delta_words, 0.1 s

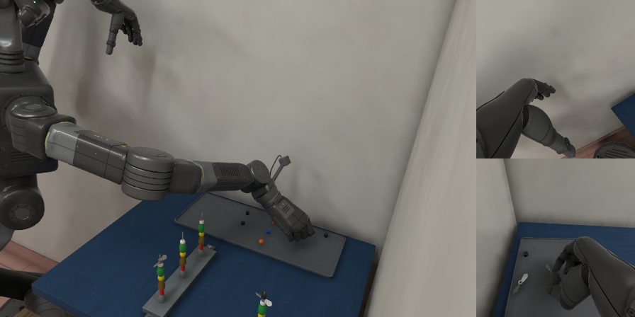R 213 657 855, 35 89 31, 67 -1 -75, 0, tips 18 36 106, 19 53 108, 7 43 69, -10 41 61, -21 40 55. L -300 225 1086, -5 99 9, -44 6 -90, 96, tips 15 12 123, 21 -106 124, 4 -106 125, -13 -107 122, -28 -104 102. Base. Camera 693, 3 45 89, 100 -6 0

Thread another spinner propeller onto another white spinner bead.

R left 46 up 22 near 26 ccw 6 open 1t500501500i501498498m500500500r500499500l500500500 L near 1 tipaway 0 B500500500
